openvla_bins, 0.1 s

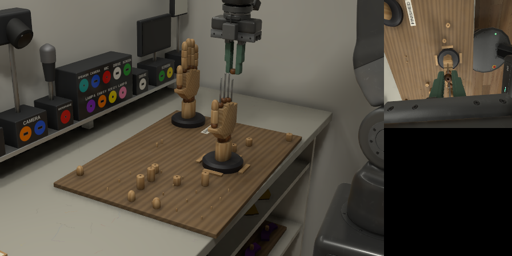R 102 -144 1241, -2 93 37, 88 20 -43, 14. Base. Camera 585, 3 -93 -38

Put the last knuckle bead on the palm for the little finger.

128 132 130 128 128 128 0 128 128 128
